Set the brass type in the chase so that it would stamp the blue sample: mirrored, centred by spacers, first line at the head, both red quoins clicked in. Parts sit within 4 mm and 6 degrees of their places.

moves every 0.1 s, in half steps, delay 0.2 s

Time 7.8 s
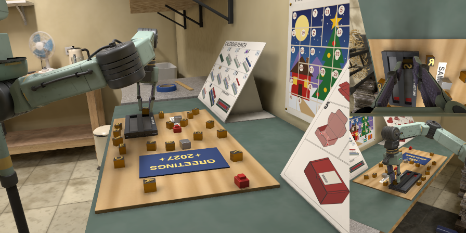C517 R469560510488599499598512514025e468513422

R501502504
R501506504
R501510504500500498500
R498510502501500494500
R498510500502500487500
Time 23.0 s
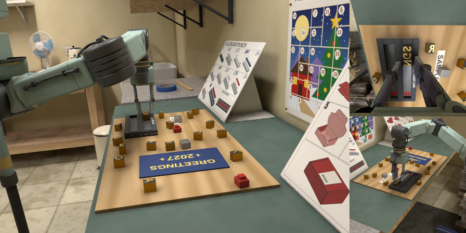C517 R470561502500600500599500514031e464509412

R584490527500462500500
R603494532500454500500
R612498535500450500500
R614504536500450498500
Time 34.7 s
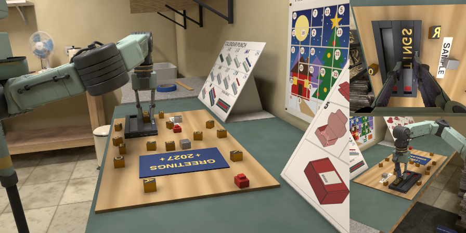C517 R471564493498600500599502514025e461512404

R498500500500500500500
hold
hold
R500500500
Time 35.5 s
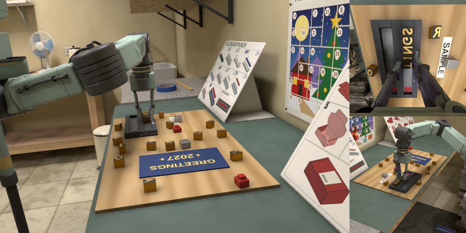C517 R471564493500600500599500514029e461512403

R500492500
R500476500
R499466494500498500503
R495470483500494500500
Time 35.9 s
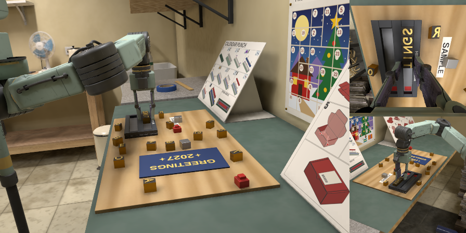C517 R471563493500600500599500514031e461512403

R485478464500486500500
R476484443500478500500
R468490423500470500500e451502430
R461494407498464500500e432494415
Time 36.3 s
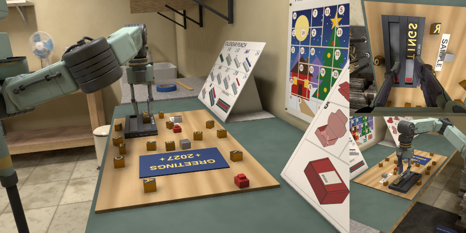C517 R469557487500600501598500521034e458510400

R457498396498462500500e418504409
R454502392498460500500e404504410
R458506404500462500500e404510420
R465508419500468502500e409504437
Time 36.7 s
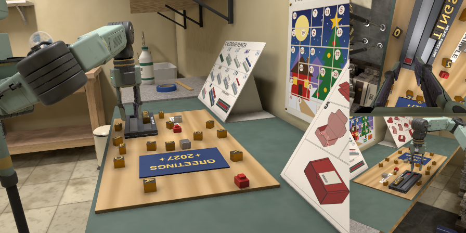C517 R461556467501600500589499546034e445511382

R475516441498478502500e429498458
R485528464498486502500e457506475
R492526481498492500500
hold
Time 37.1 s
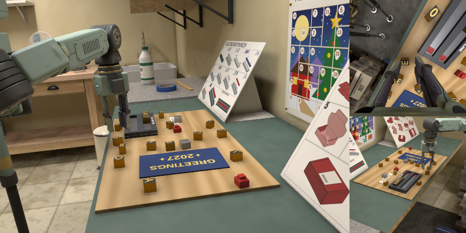C517 R454559451500600500577499563034e426512367

hold
R500500500
hold
R502508500
R504520499
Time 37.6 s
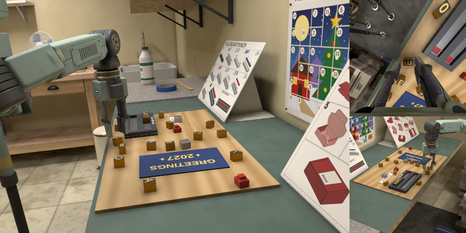C517 R453561450500600500576500565034e423513366

R504524499
R502520500
R500514500500500500488
hold
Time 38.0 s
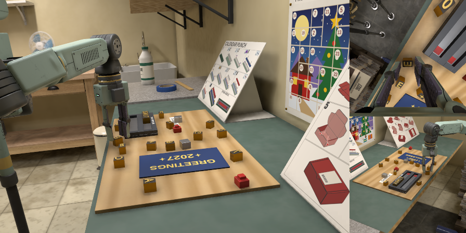C517 R454565449500600500576500565034e423515365

hold
hold
hold
hold
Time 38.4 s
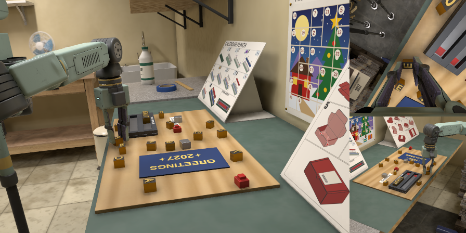C517 R454566450500600500576500565025e423516365

R500486500500500500496
R500464500
R503452506500502500500
R507452515500506500500
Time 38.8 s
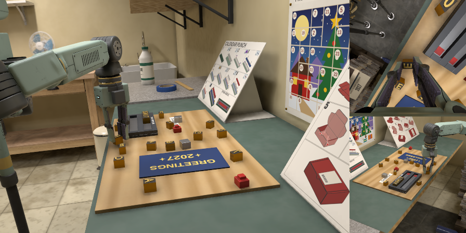C517 R454564449500600500576500565025e423515365

R516462530500514500500
R525476546500522502500
R536486565500530500500
R543492580502536500500
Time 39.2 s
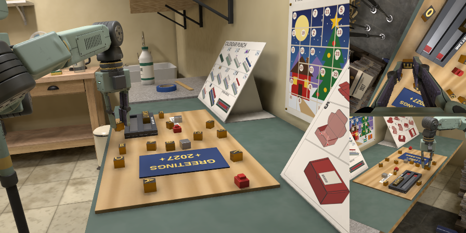C517 R456555454500600500581500559025e426509369

R546496587500538502500
R549502589499540504500e580484583
R543506582497538507500e577508577
R534508567497530509500e559508567
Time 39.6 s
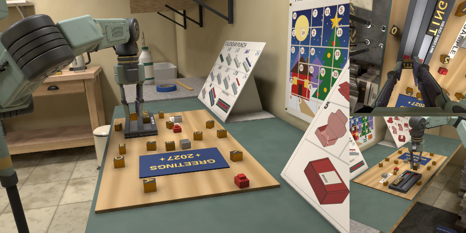C517 R465554471498600499593502536025e440499383

R525508548500522510500
R516510530500514510500
R508518519499508508500
R502528514
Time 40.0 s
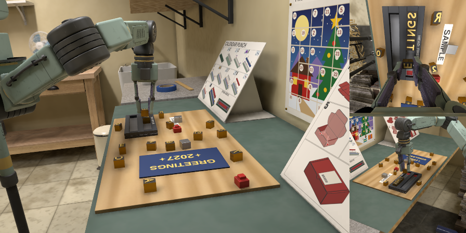C517 R472555485490600498598510516025e453500398

R500526510
hold
hold
hold
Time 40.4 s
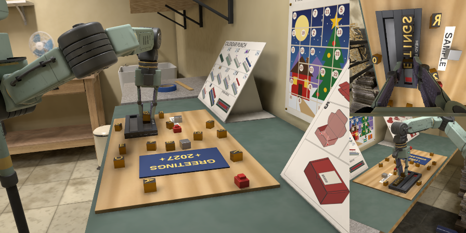C517 R473560487488599498598513514025e456502401

R500500502
R499504506
R499506506
R501508504
R500510502501500496500
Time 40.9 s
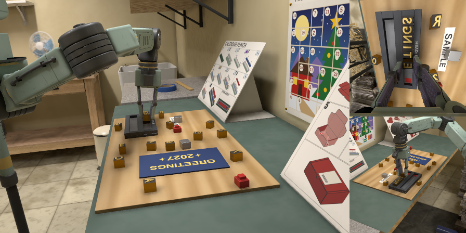C517 R473561488488599498598512514025e457503402

R498510502502500489500
R496508501503500485500
R496508501503500483500
R498508500502500487500
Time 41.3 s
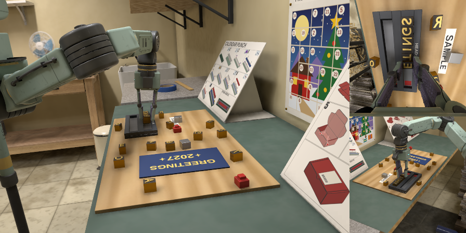C517 R472563489491600499599509514025e457503401

R498504500
hold
hold
R500500500500500500510
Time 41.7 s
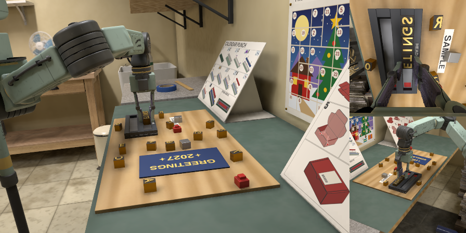C517 R472564488500600500599500514025e455502399

R500500500500500500506
hold
hold
R500490500
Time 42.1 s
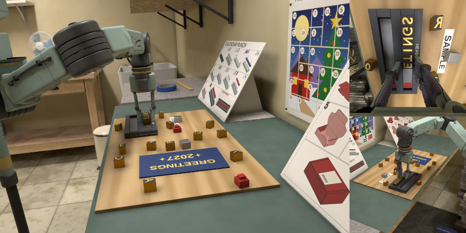C517 R472564489500600500599500514031e455502399

R500474500
R499468494500506500503e495494497
R497470482500514500500e496512487
R492478465500528500500e484514470
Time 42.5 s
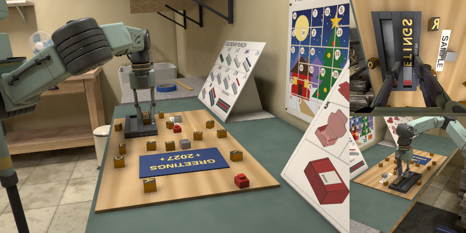C517 R472561488500600500599500513031e455500399

R486486444500546500500e463498452
R482490422500562500500
R477492405500578502500
R475494397498584502500
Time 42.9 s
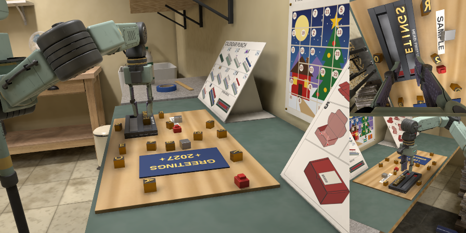C517 R470556479501600500599499487034e450502393

R475498395498588502500e411510423
R475502395498588500500e410524427
R475506395500586500500
R477508405498578500500
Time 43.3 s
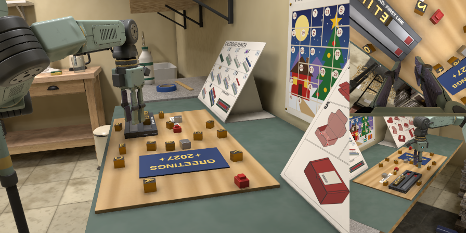C517 R464555457500600501572500430034e432500375

R480508422498564502500
R486516446500546502500
R492528465500530500500
R496526480498516500500
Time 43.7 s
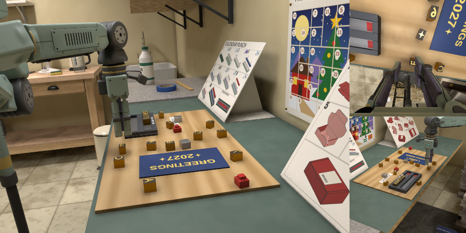C517 R460557438500600500526500403034e410501364

R499514492
hold
hold
R502512500
